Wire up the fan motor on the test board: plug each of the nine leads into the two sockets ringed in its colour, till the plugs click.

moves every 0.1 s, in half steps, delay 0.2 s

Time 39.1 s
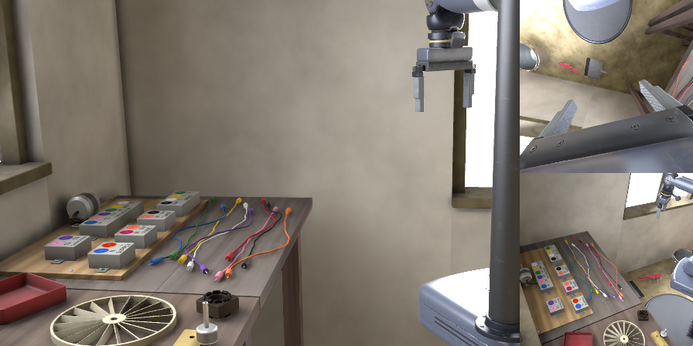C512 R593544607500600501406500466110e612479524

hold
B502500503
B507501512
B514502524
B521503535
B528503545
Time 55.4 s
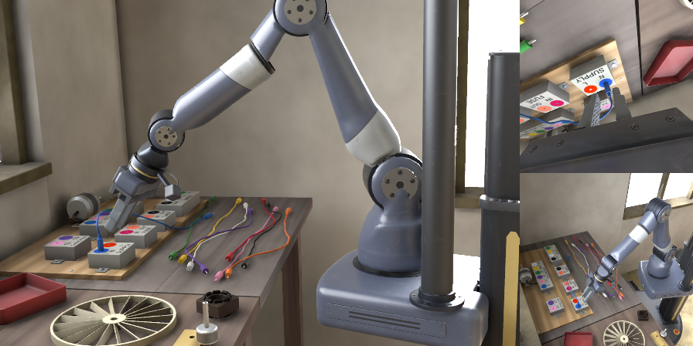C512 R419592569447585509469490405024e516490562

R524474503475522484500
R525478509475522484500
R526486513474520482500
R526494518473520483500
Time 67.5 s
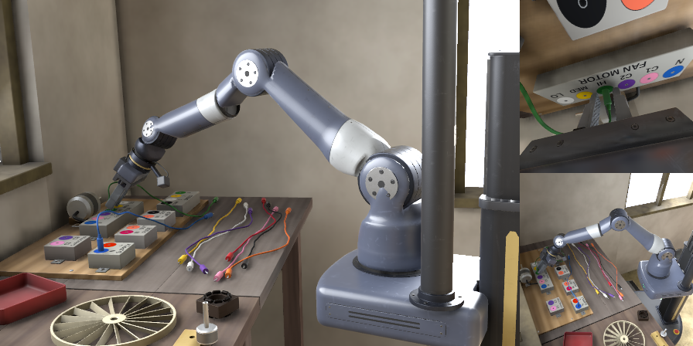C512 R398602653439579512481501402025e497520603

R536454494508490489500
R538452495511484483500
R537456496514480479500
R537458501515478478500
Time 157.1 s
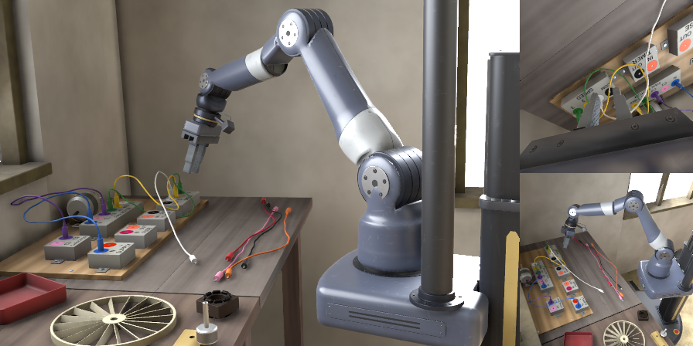C512 R448584660468595497457483412025e520500603

R507506430478516476500
R506506431478516476500
R505508429478518476500
R505508429476518477500
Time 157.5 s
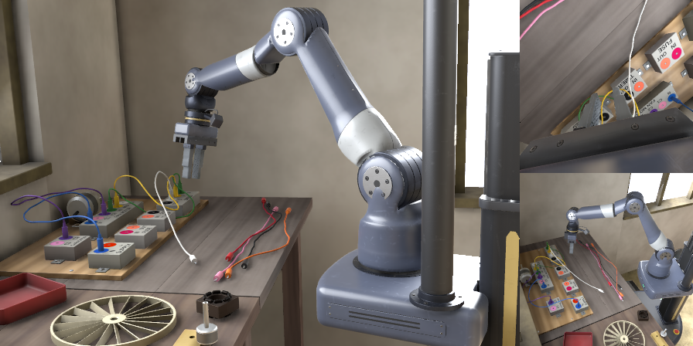C512 R450586643487598482440478423025e516501599

R505508429476516477500
R506508431478516476500
R505510429478518476500
R504510432476518477500
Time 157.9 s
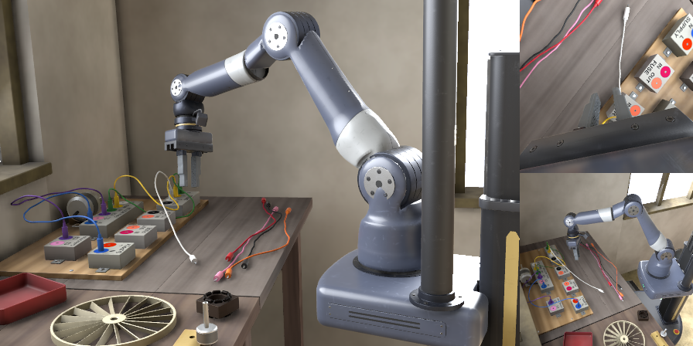C512 R451588627502594466427478436025e511503598

R504512432476516477500
R504514432478516476500
R505516434479516477500
R503520435477518478500
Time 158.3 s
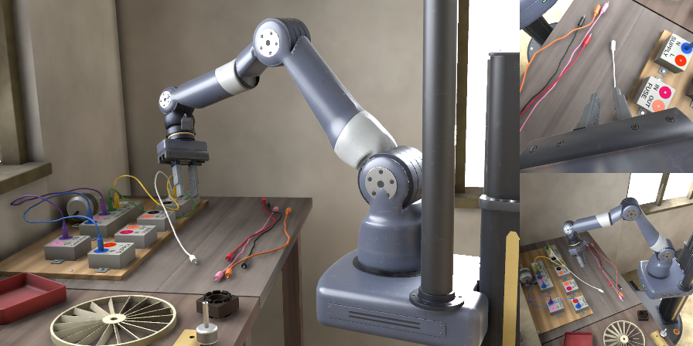C512 R451590614512587451417482448025e507505597

R503524439476518477500
R505532443478516476500
R504536448480516479500
R502540458483514482500
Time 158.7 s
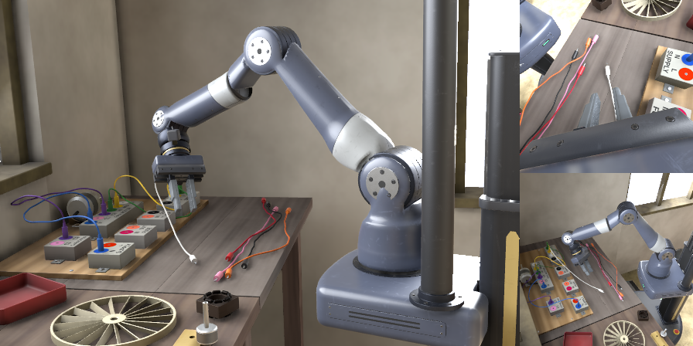C512 R452595600519574436408491462025e502510597

R503534471489508488500
R502524483493504495500
R502512492
hold
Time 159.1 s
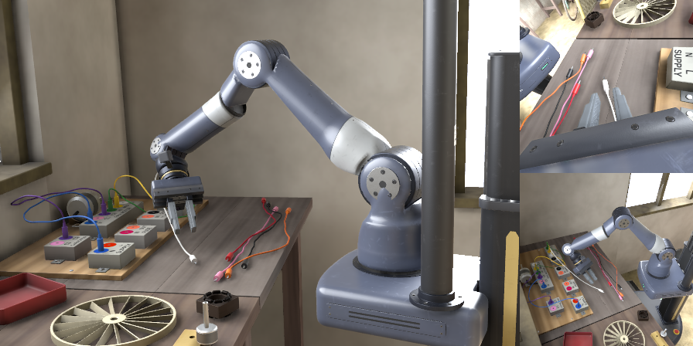C512 R452603590522562425404500471025e497516599

hold
R502498499
hold
R504500495500500500497
R508506489
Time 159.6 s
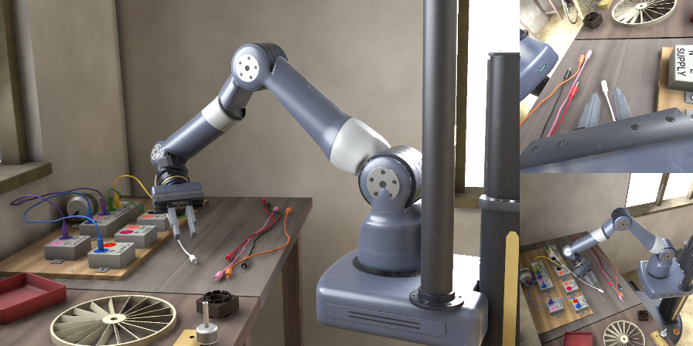C512 R452605589522561424404500472025e496517599

R512512480
R517518468
R518522465
R515522469502500499500
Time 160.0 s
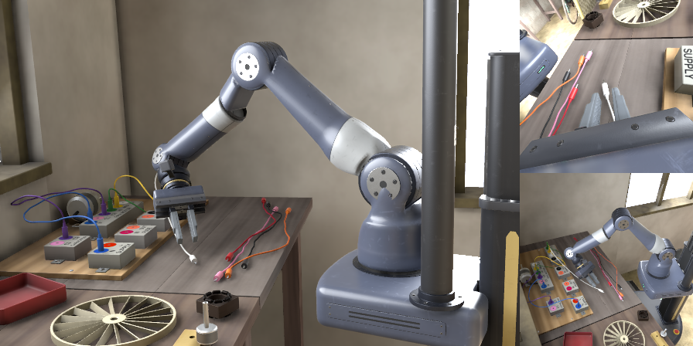C512 R454608585522561424404500472022e496516597

R511520478
R507518487
R504516495
R502510499
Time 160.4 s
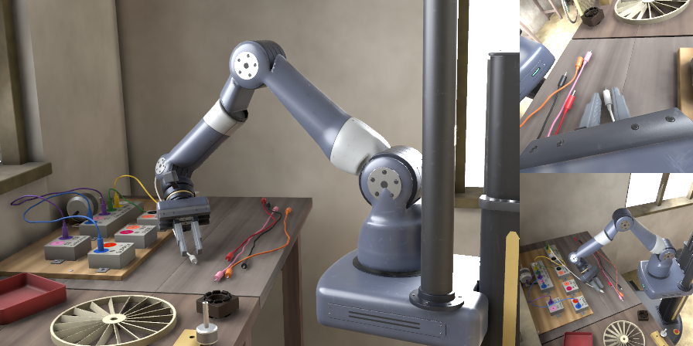C512 R456613580522562424404501472022e495516596

hold
hold
R503500501501502502479
hold
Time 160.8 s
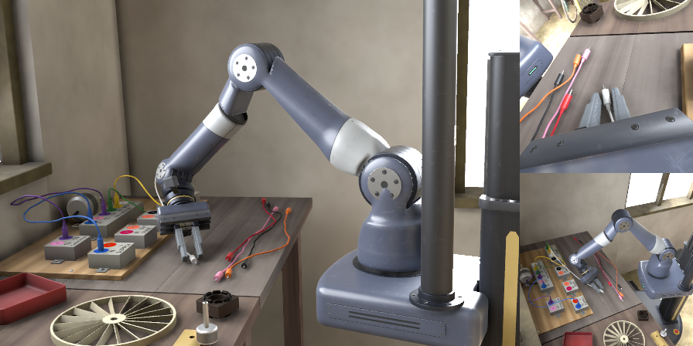C512 R456614579522562424404501472022e495517596

R502498499500500500500
R502498499
hold
hold
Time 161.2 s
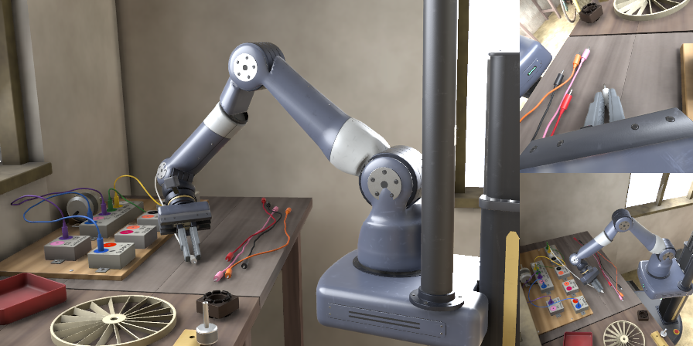C512 R456614579522562424404500473011e495517596

R503490501
R501478502502498504500
R498458505507494508500
R495438512511492512500
R492426518517488518500
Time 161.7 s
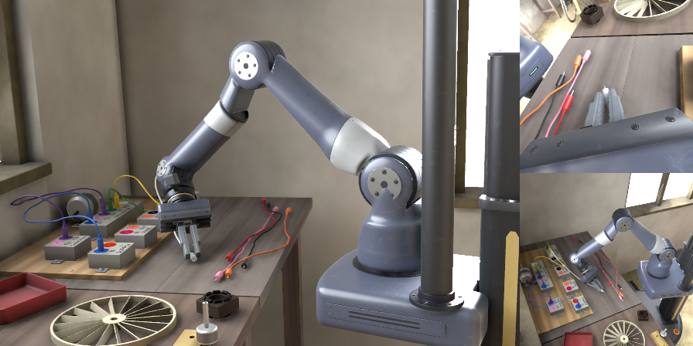C512 R456612580522562425404500472011e496515595

R487418526520484521500
R481418536522482524500
R475426546522482524500
R469440556522484524500
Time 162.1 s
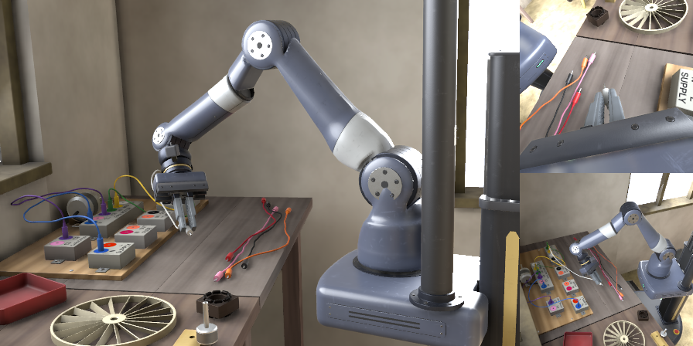C512 R453595585519575437408490461011e506502589

R464450567522482524500
R460462574522482524500
R457472576522484524500
R454478579523484526500
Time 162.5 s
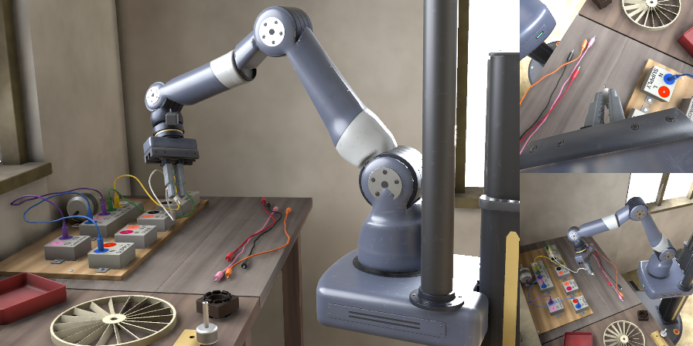C512 R447583596512586451416482449011e509500588

R456484578522482524500
R454486579523482526500
R454488582523484526500
R454490582523484526500
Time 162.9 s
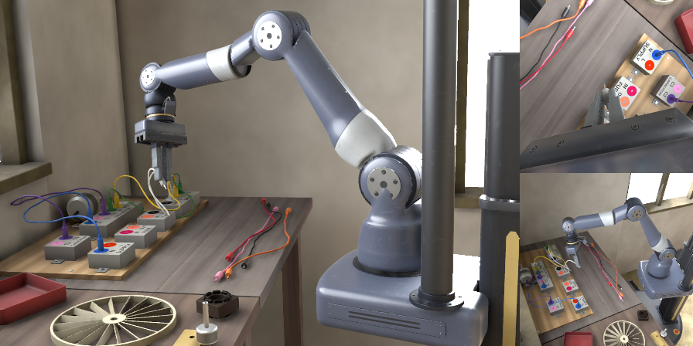C512 R435578615499595469429477433011e507503592

R453494580522482524500
R453496580524484523500
R453498585525484525500
R454498579523482526500
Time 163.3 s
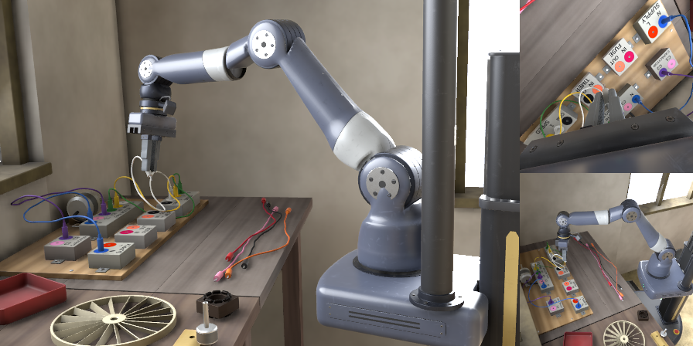C512 R426576631486597482441477422011e505506596

R454500582523482526500
R453506580523484526500
R454512579523484526500
R457522576523482526500
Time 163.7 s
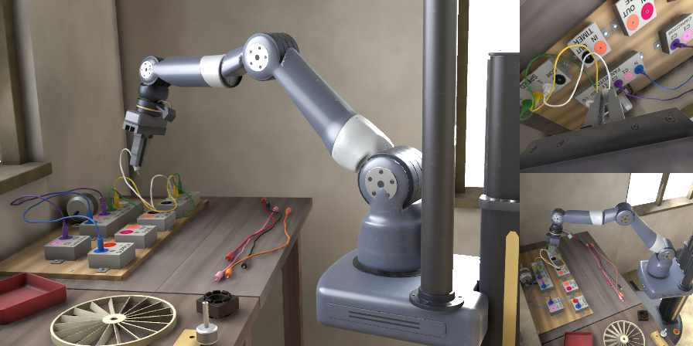C512 R415576649469595496456482412011e502513602

R459534568521482525500
R466552555521484525500
R476564540520486523500
R487562523517490518500
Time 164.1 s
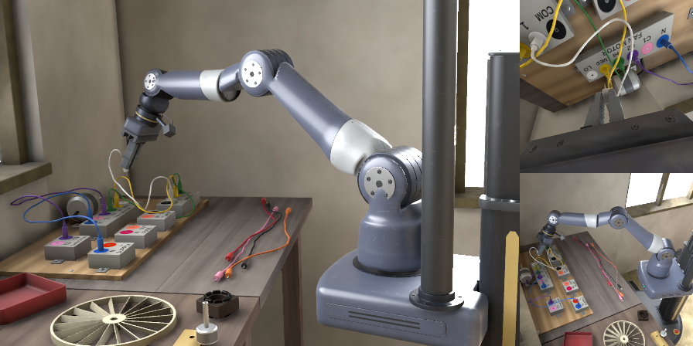C512 R405581666451587506471491405011e499522609

R494554510511494512500
R499534503506496506500
R500518500
R502508499
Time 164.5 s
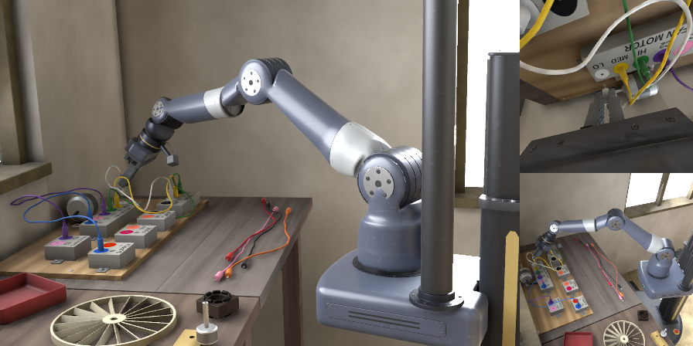C512 R401594672439579512480500402011e499525612

hold
hold
hold
R501500497
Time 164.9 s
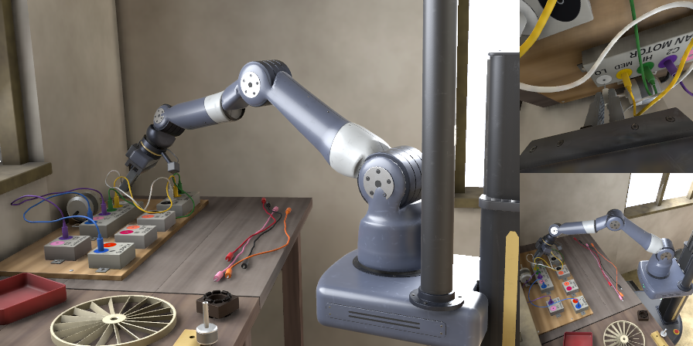C512 R401597672439578512481500402011e499526612

R501502497
R499506498499500498500
R499510498
R501512497
R502510499500500500500
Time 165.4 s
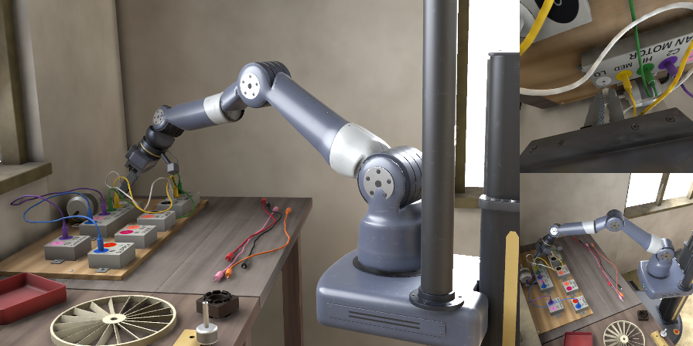C512 R401598672439579512481500402011e498527613

R502510499
R502512499
hold
hold
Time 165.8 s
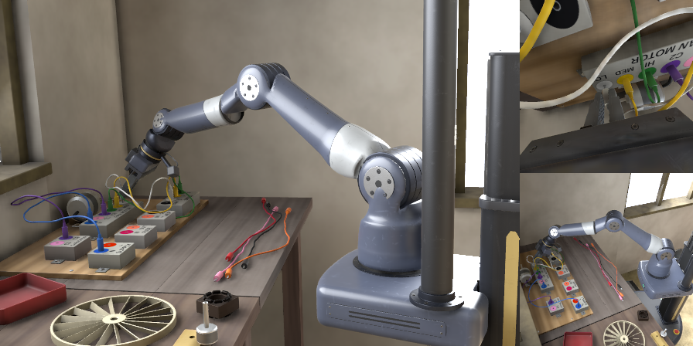C512 R401600672439579512481500402011e498528613

hold
R499508498
R501514497499500498500
R501522497
R502530499498500496500
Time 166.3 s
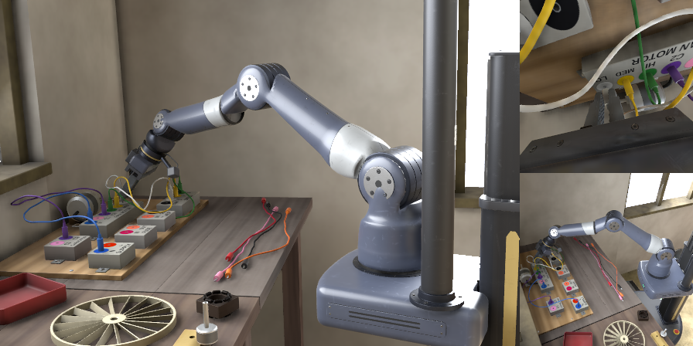C512 R401601672439579512481500402011e498528613

R502534499497500495500
R502534499499500494500
R501530497499500494500
R501528497
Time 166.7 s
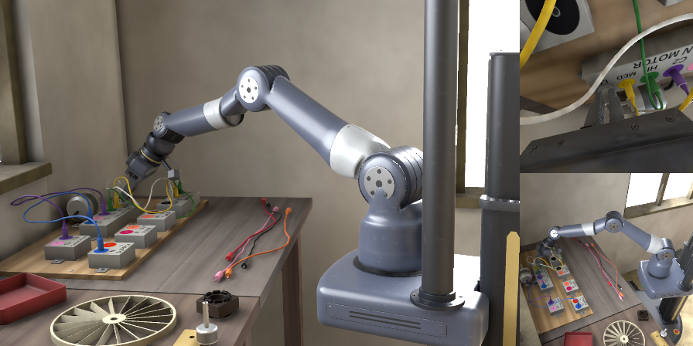C512 R401602672439579512481500402011e497529613

R501518497498500496500
R501506497499500498500
R499498498
R499494498
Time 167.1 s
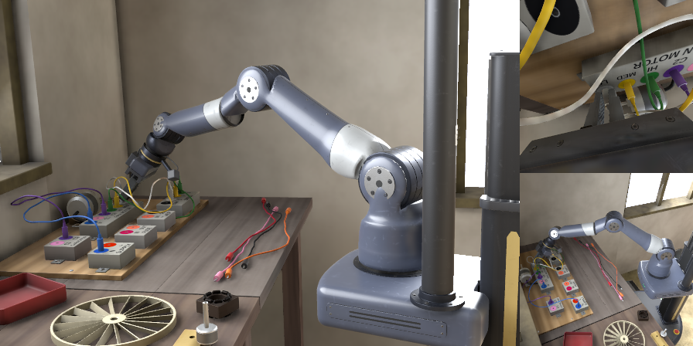C512 R401602672439579512480500402011e498529613

R500496500
R502500499
hold
hold
R501500497498500501514
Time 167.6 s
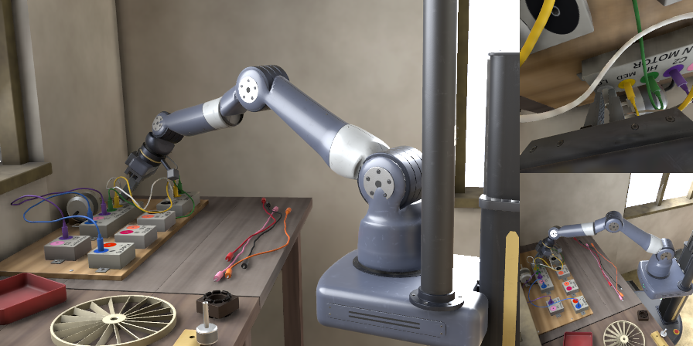C512 R401602672440579512481500402011e497529613

hold
hold
hold
R504492500
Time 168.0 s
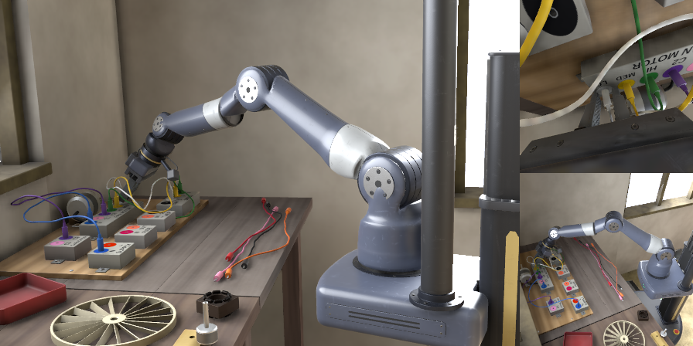C512 R401602672440579511481499402024e497529613

R511486499
R521474497504496498500
R531458494506492494500
R539450492509488488500
